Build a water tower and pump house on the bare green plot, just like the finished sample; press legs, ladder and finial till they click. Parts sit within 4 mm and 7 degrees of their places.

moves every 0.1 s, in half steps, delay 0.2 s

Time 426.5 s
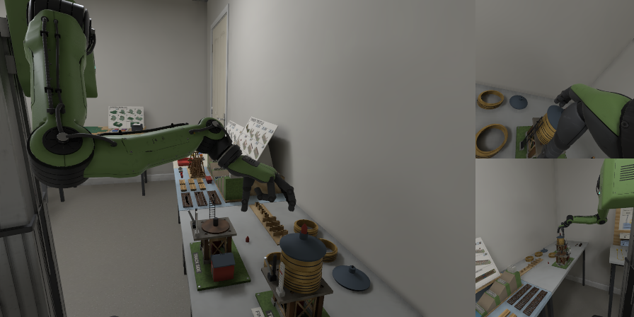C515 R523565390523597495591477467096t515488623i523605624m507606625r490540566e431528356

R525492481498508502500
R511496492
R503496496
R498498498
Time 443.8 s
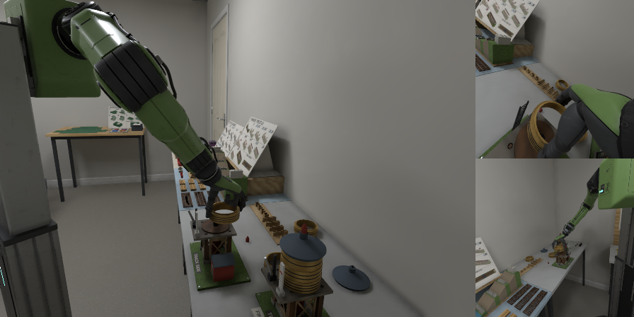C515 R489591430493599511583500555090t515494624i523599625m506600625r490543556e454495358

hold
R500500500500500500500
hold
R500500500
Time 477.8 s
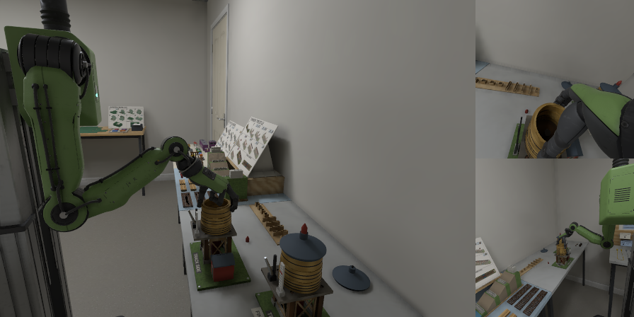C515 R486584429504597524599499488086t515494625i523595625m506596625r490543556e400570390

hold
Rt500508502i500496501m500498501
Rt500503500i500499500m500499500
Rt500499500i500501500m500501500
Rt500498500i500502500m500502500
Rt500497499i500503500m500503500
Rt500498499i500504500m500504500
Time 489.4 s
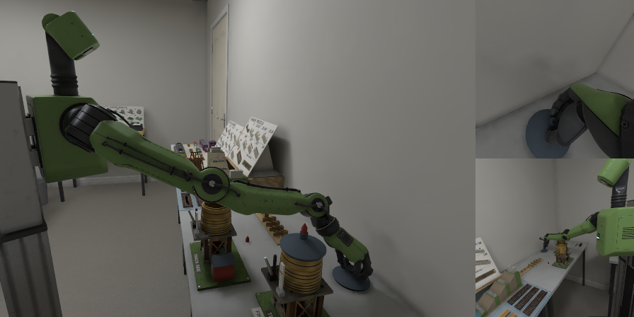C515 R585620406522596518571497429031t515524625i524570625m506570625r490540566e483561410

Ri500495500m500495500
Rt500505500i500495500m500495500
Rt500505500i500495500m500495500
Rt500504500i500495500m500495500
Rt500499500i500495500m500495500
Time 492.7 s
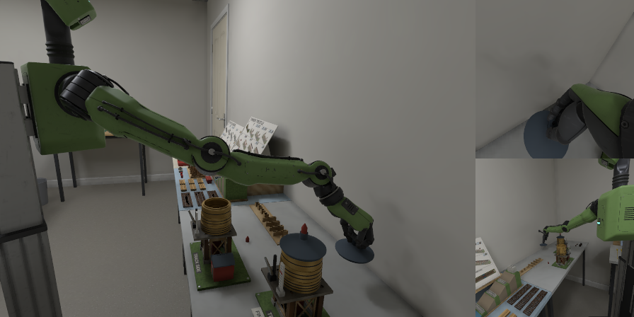C515 R585595406522596517570497429010t515529624i524554626m506555625r490542557e483537409

R497454501e500456500
R499452502e500454500
R500452500e500454500
R498454499e500454500
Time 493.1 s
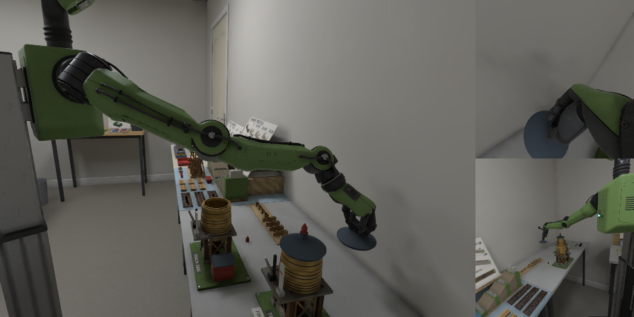C515 R585584406522596518570497429010t515529624i524554626m506555625r490542557e483527409

R498454499e500456500
R498452499e500456500
R498450499e500456500
R498452499e500456500
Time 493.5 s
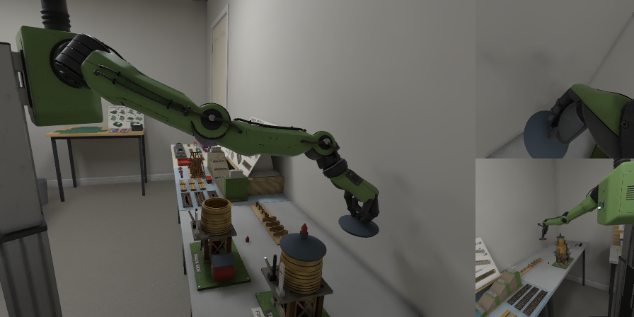C515 R585575406522596518570497429010t515529624i524554626m506555625r490542557e483517409

R498454499i498492497e500454500
R499456502e500454500
R499460502e501454503
R499470502e501462503
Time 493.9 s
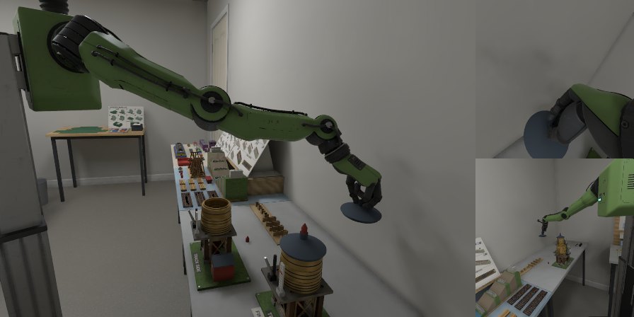C515 R585565406522596518570497429010t515529624i524554626m506555625r490542557e483507409

R498480499e500476500
hold
hold
hold
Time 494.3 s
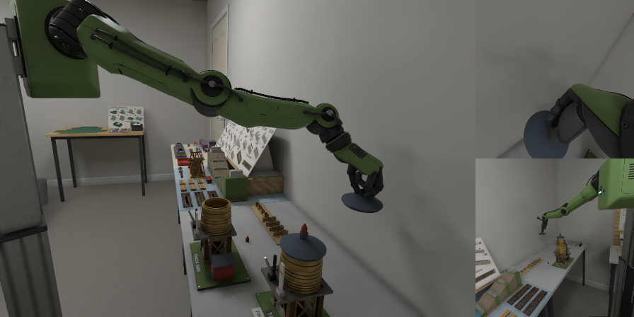C515 R585560406522596518571497429010t515529624i524554626m506555625r490542557e483501410

hold
hold
R493498506496500498500
R485502511494498498500
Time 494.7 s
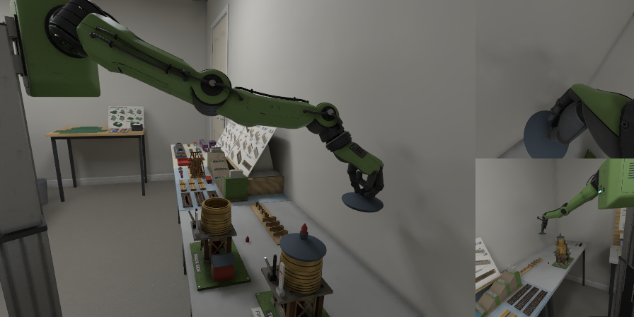C515 R585560406522596518570497429010t515529624i524554626m506555625r490542557e483501410

R469510517491496496500
R452514521489494495500
R434516524490492494500
R422514526491488490500t503510498i498492497
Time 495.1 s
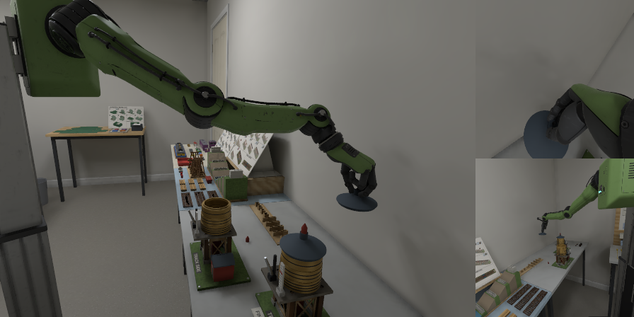C515 R578562409524596512572491431010t515529624i524554626m506555625r490542557e476513403

R410512530494484489500t503511498i498491497r500501499
R399512529496482490500t503512497
R393512529499480491500
R391510528501478492500t502511497i498491496
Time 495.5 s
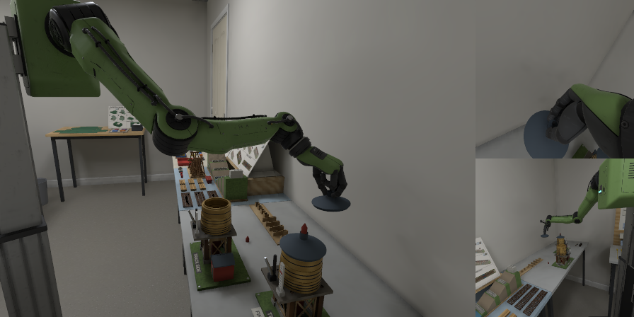C515 R560564414530595510578481440010t515529625i524554626m506555625r490543556e461523386

R392508526502478494500
R392506526503478499500
R392506526504478502500
R392504525505478504500
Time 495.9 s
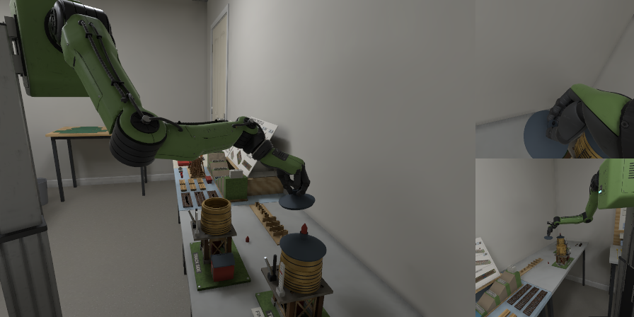C515 R537565419532593516585479453010t515529625i524554626m506555625r490543556e449521368

R392504525504476506500
R392504526502476510500
R392506526502478512500
R394508525503480514500
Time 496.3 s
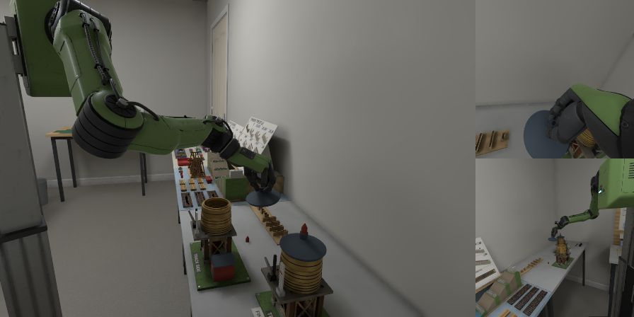C515 R514566424525594523593483467010t515529625i524554625m506555625r490543556e443513356

R402512522503480514500
R411514517501482513500
R430514512502486512500
R451510508501490507500t503510498
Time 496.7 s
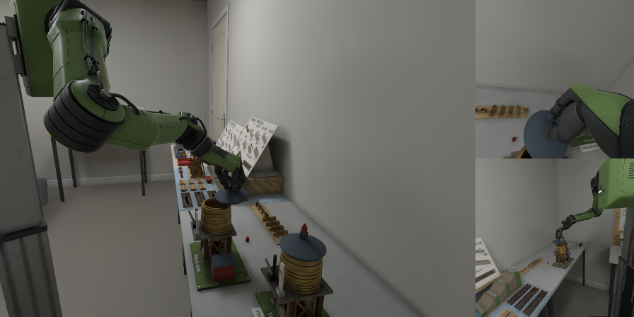C515 R493568428512596526598493480010t515529625i524554625m506555625r490543556e437511351

R474506506500494504500t503509498i498493498
R490504502t503508498
hold
Rt502508498r500500501
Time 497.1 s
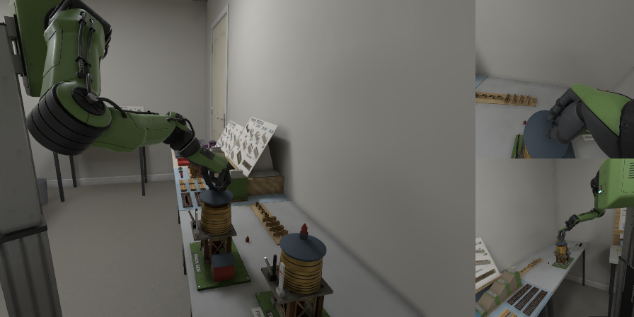C515 R486569429508596527599496485010t516529625i524554626m506555625r490543556e434512350

hold
hold
R500502500500492500500
R500504500498486499500
R500504500496484498500
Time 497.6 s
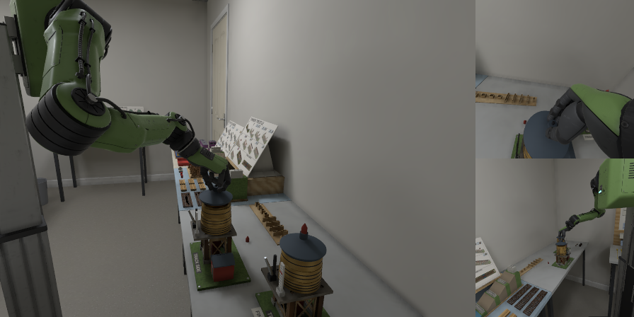C515 R486569429507596527599496487010t516529625i524554626m506555625r490543557e434511349

R500504500496484498500
R499502502498482499500
R499502502498484499500
R500504500496486498500
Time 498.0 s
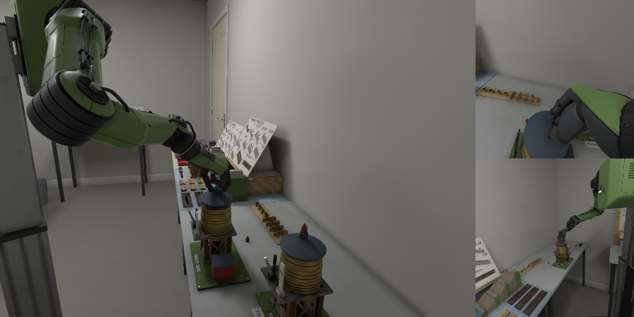C515 R486570429505596526600495499010t516529625i524554626m506555625r490543557e437506348

R502504501496488498500
R502504501496490498500
R499506502498492499500
R499508502500492500500
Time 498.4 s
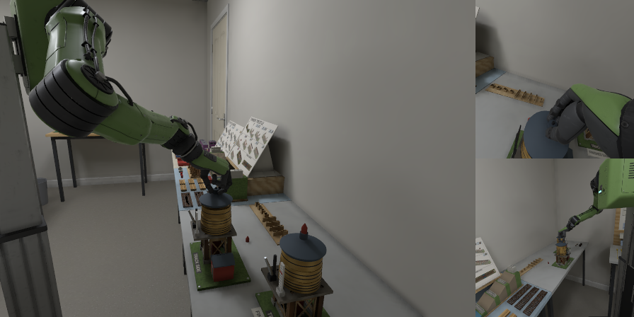C515 R486571429504597524599493509010t516529625i524554626m506555625r490543557e439504347

R499508502500492500500
R500508500500492500500
R500510500500494500500
Rt501510497i498493497r500499500
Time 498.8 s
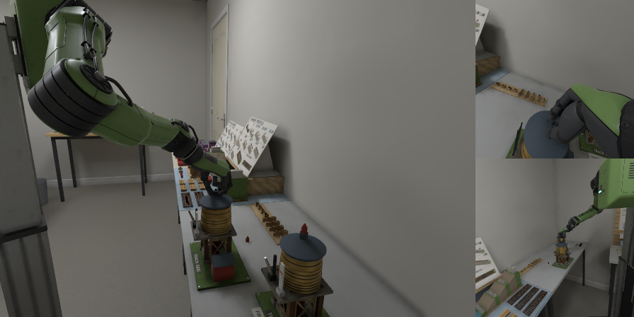C515 R486573430503597525599493514011t516528625i524553626m506555625r490543557e439503347

R498506499t501512497
Rt501513497i498493497r500500499
Ri498492497
hold
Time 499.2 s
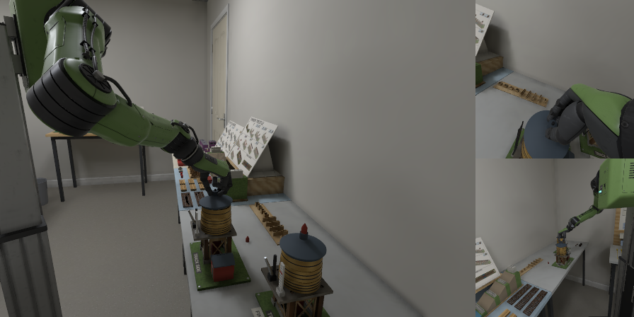C515 R486573430503597524598493516010t516528625i524553626m506554624r490543557e438504347

hold
R498504499499498502500
R498502499
R496502500
hold
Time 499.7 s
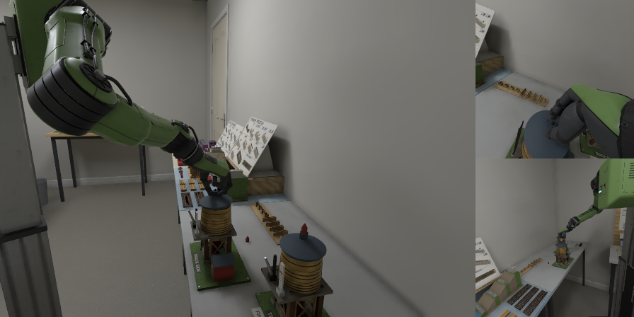C515 R486573430503597524598493517010t516529625i524553626m506555624r490543556e439503347

R496504500
R498506499
hold
R501506498
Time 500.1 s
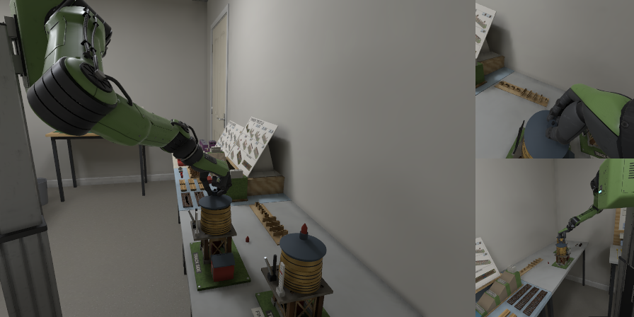C515 R485573430503597524598493517010t516529625i524553626m506555624r490543556e439503347

hold
Rt500512496i497491496
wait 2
R498504499
R496502498
R496502500500498500500
R493504501
R496504500
